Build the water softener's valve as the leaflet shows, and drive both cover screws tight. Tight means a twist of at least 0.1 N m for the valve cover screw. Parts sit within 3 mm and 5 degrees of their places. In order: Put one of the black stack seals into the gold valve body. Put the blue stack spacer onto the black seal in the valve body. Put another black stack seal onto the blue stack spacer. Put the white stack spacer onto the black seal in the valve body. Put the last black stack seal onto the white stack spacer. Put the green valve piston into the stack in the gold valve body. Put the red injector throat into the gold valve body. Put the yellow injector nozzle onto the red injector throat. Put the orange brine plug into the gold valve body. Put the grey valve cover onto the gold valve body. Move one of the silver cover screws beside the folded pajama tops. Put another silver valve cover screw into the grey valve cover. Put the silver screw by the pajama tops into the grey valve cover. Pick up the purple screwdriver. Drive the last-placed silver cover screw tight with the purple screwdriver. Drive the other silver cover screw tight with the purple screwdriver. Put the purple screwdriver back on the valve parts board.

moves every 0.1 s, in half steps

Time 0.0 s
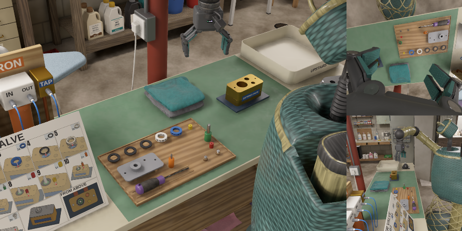C537 R524668558500600500401500483112e642615586

hold
B498500504
B494500515
B488500529
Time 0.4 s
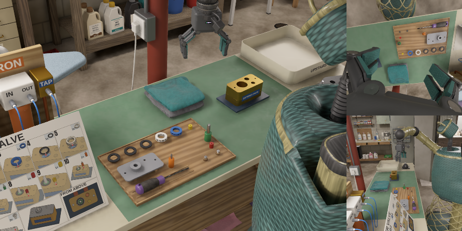C537 R523668556500600500402500482112e640615585

R496500496 B482499543
B477499555
B473498564
R498498498 B470498571
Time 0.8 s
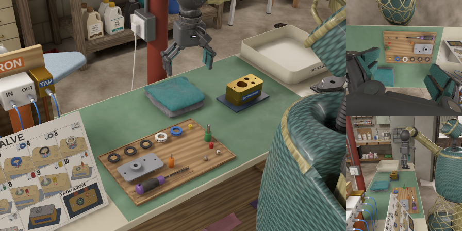C537 R510668533500600500406500466112e621615580

B469498573
B469498572
B470498570
B473498562
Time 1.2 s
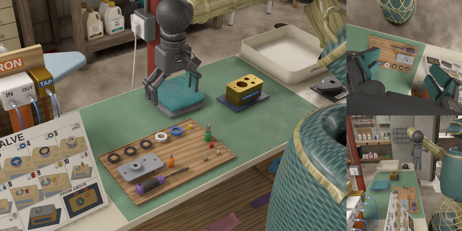C537 R498668494500600500417500445112e597615568

B477499553
R502500502 B482499541
B488499528
B495500513
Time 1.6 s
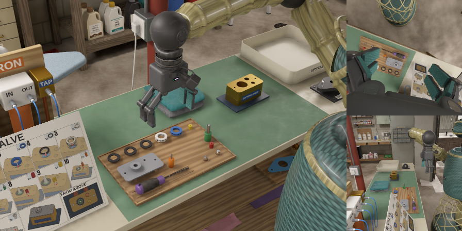C537 R497668476500600500423501437112e584615559

R499500506
R501500506
hold
R500500496
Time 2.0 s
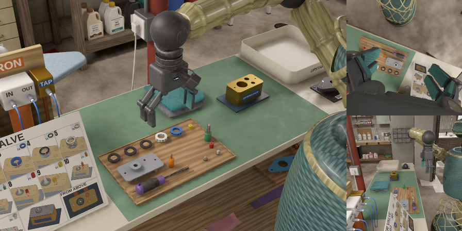C537 R497668476500600500423500436112e584615559

hold
hold
hold
hold
R500504504500500500460
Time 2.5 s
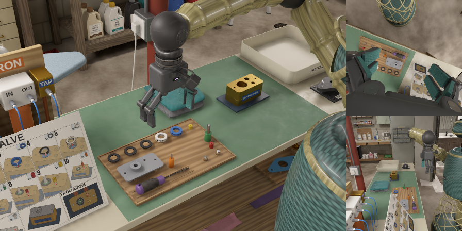C537 R497668476500600500423500436112e584615559

R497508512500500500460
R493520527500500500460
R490532543500500500460
R484548565500502500481
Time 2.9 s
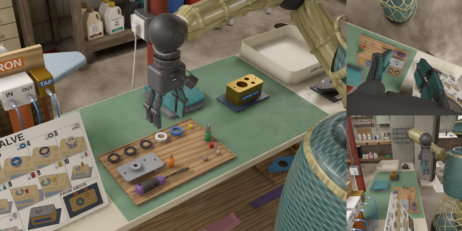C537 R495672482500600500423500436057e585618562

R478560582
R477570596
R476576602
R474578606500502500500
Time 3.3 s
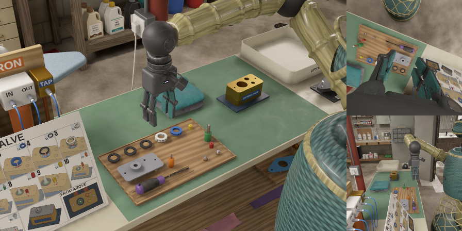C537 R491685499500600500423500437052e587629572

R473578608
R473578608502502500500
R474580606
R474578602502502502500
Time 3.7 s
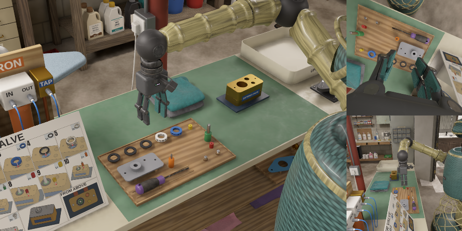C537 R484704525501600500422500438052e590641581

R477576596
R480570582
R484564565
R488552541
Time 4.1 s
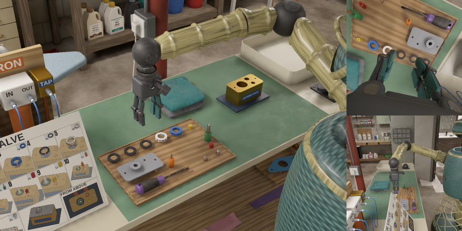C537 R479719543500600499421500438052e591652586

R492540525
R497524512
R500512502
R500504498500502500500
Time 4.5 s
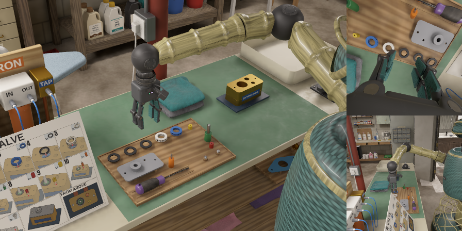C537 R478725547500600500421500438052e591655587

hold
hold
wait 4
R500506500
R500514500
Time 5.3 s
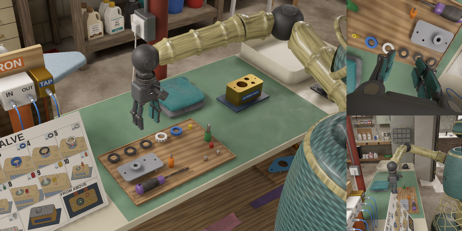C537 R478726546500600500421500439052e591655587

R498528502
R498542502
R498556502
R500562500
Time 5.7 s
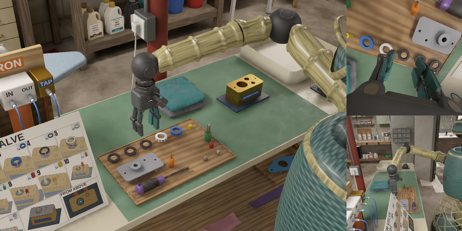C537 R478734547500600500421500439052e590659588

R500556498
R500546498
R500528500
R500514500
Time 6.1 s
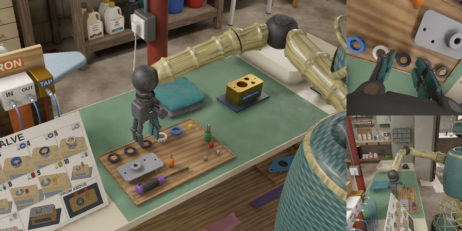C537 R478744547500600500421500439052e588664588

R500504500
hold
hold
R500504500
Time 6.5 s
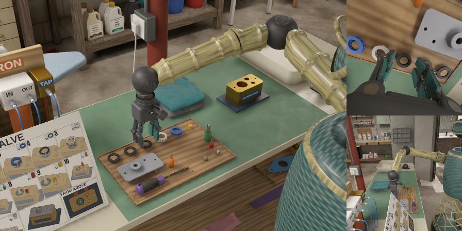C537 R478745547500600500421500439052e589665588

R500512502
R498520502
R498522502
R500518500
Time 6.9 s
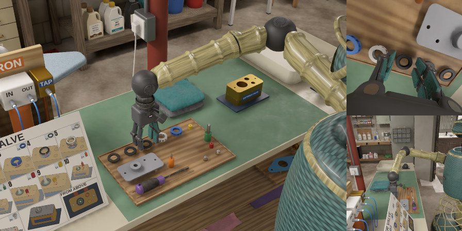C537 R478749547500600500421500439052e588666589

R500512500
R500506500
hold
R500500500500500500484
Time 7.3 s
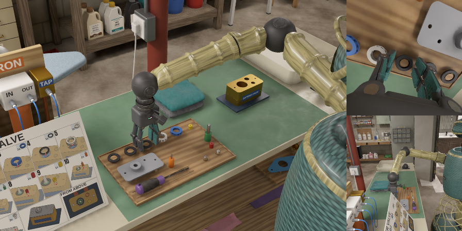C537 R478750547500600500421500439052e588667589

hold
hold
hold
R500498500
R500490500
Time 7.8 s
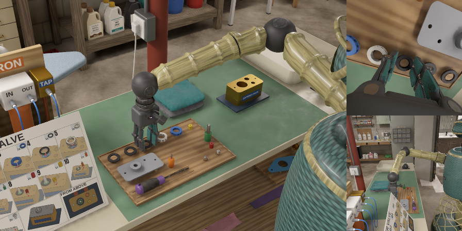C537 R478750548500600500421500439040e588667589

R500478500
R500466498
R500458498
R500462500
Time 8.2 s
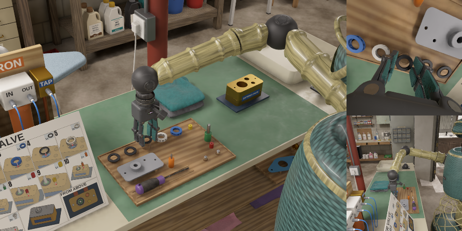C537 R478744547500600500421500439040e589664588

R500472500
hold
hold
R500500500
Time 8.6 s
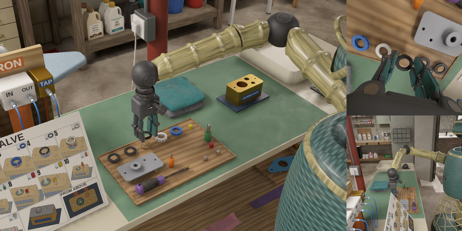C537 R478740548500600500421500439040e589662588

hold
hold
R500494498
R500484500
R504466504
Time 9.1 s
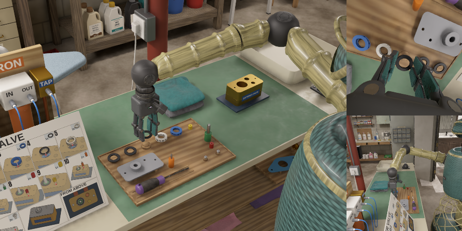C537 R478739548500600500421500439040e589661588

R511448509
R526434521
R543428534
R565438555
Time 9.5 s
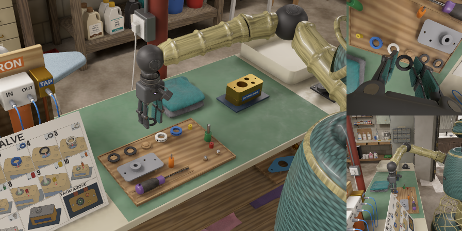C537 R482728551500600500421500439040e597655590

R584456568
R597476578
R604490585500500498500
R606498587e616512527
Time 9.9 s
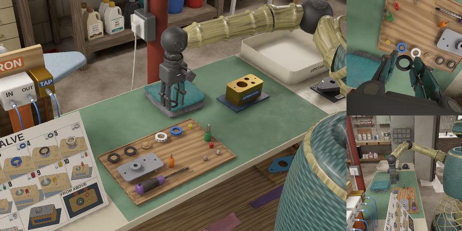C537 R503720568499600500421499439040e619653596

R608498587e618518524
R608500587e617518517
R608500587e615518511
R606500587e612518505
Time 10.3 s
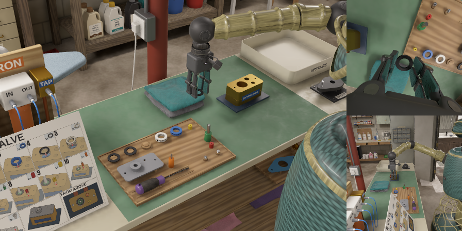C537 R523720584499600499421499439040e645657601

R608500587e609520499
R608500587e607522494
R608502587e603520490
R604502585502500498500e596520487
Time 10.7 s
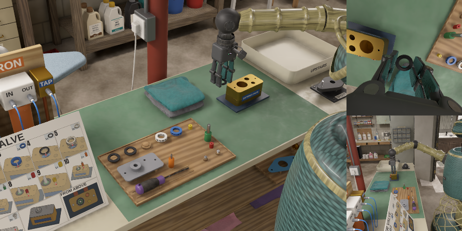C537 R545720603499600499421499439040e669661600

R599504578e586524486
R584512566
R567518555500500498500
R545522537
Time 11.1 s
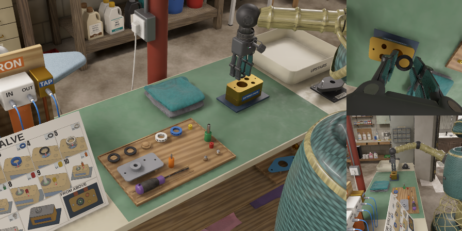C537 R567722621499600499421499439040e685666597

R528522523
R511518509
R504512502
R500506500
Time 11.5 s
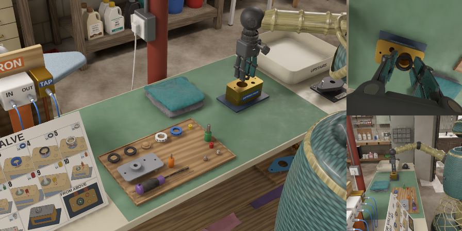C537 R570726624500600500421500439040e688668597

hold
hold
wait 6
R498498498
hold
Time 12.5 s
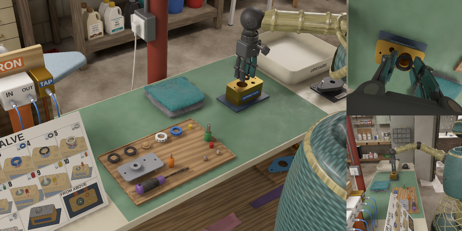C537 R570726624500600500421500439040e688668597

hold
hold
R498504498
R496508498
R494516499
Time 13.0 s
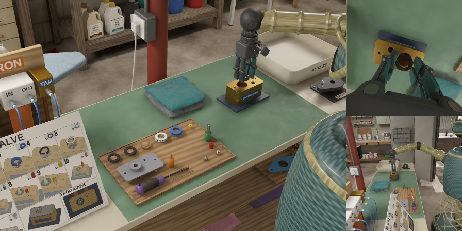C537 R570728624500600500421500439040e687668597

R494524501
R496526500
R496522500
R496514500
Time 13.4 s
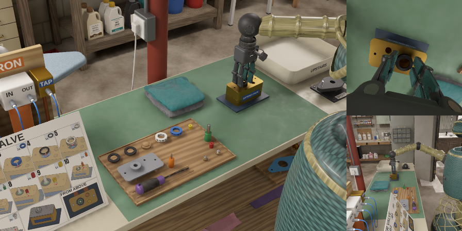C537 R569733624500600500421500439040e686670597

R498508500
R500504498
hold
hold
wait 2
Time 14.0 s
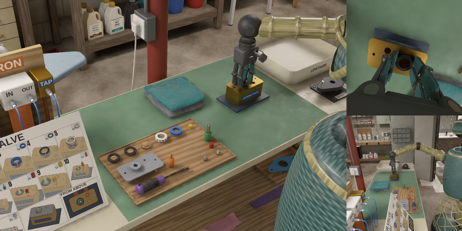C537 R569734624500600500421500439040e686670597

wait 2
R498500500
R500502500
R500504500
R500504500
hold
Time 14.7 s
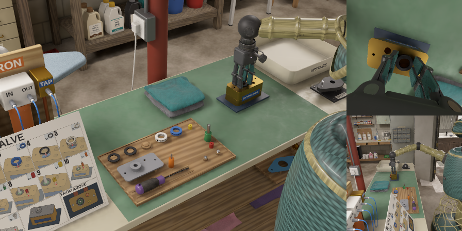C537 R569735624500600500421500439040e686670598

hold
R500500498
hold
R500500498500500500510
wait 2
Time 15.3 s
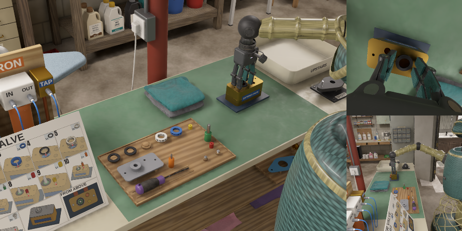C537 R569735624500600500421500439051e686671597

hold
hold
R498494500
R498486500
R495470493
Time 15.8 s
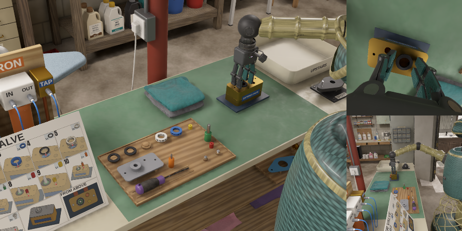C537 R569734624500600500421500439051e686670597

R485456487
R468446473e478484504
R452446459
R435458441
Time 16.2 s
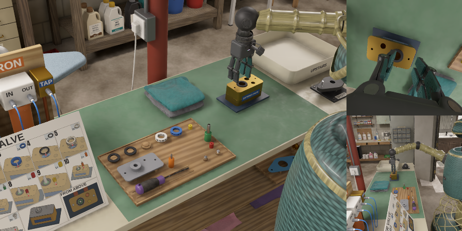C537 R563724619500600500421500439051e682666598

R420470430
R409484419
R404494414
R402500414e407482509
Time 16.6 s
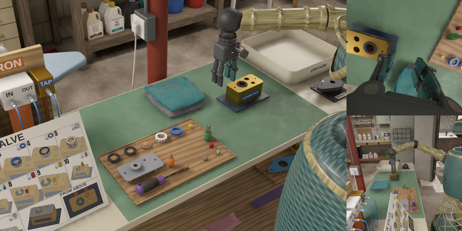C537 R545719602500600500421500439051e665660600

R402500414e403486507
R404500412e401486502
R404502412
R406514416
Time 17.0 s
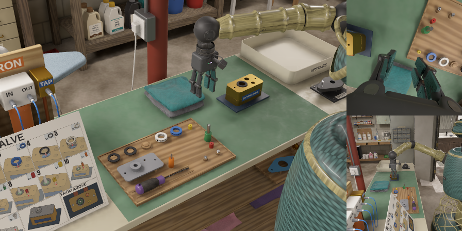C537 R525720584501600500421501439051e643656600

R411524421
R424544432
R439560444500498502500
R458570460
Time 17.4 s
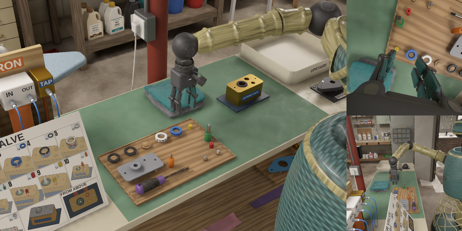C537 R508728569501600500421501439051e623657598

R472572475
R487560489
R496546496e495532508
R500528498e499522506
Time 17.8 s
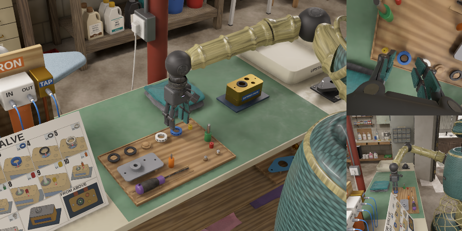C537 R504741565500600500421500438051e618663599

R500516500
hold
hold
hold
hold
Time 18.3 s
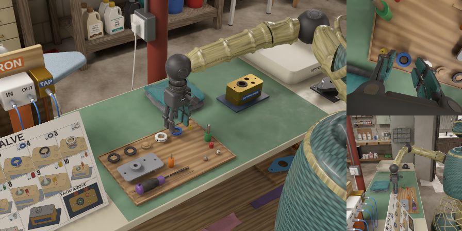C537 R504743565500600500421500438051e617664599

R500500500
hold
R502500500
hold
R500500500
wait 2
R500506500
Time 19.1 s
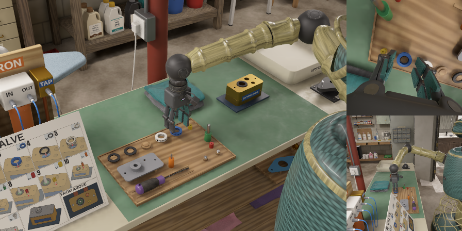C537 R505743565500600500421500438051e618664599

R500514500
R500520500
R500524500
R500520500
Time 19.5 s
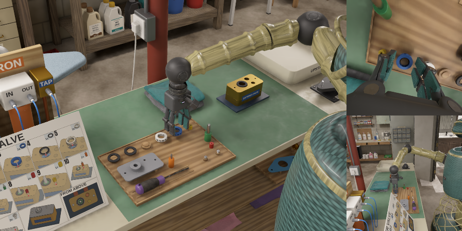C537 R505747566500600500421500438051e617666599

R498512500
R498504500
hold
R500500500500500500485
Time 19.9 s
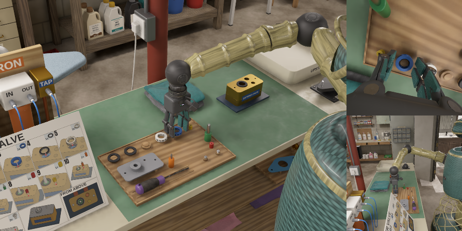C537 R504749566500600500421500438051e617667599

hold
hold
hold
R500498498
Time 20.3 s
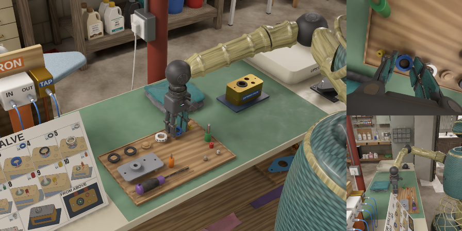C537 R504749566500600500421500438040e617667599

R500488498
R500478500
R500466500
R500460500
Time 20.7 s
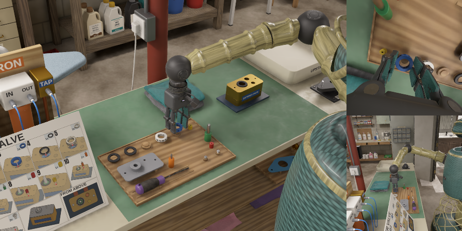C537 R504745566500600500421500438040e617665599

R500464500
R500474500
R500486500
hold
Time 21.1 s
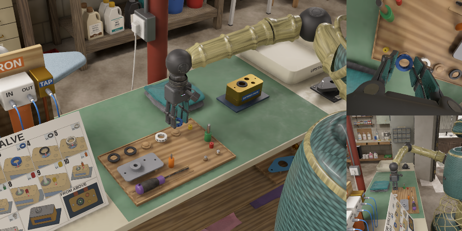C537 R505739566500600500421500438040e618662599

hold
hold
R500494500
R500486500
R504466504
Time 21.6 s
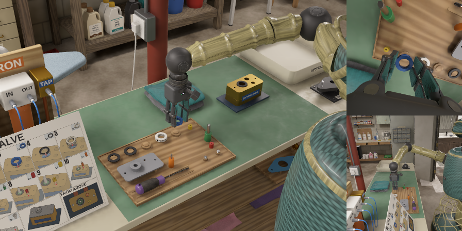C537 R505738566500600500421500438040e618661599

R511450509
R526434523
R544432538
R565444557e580490508
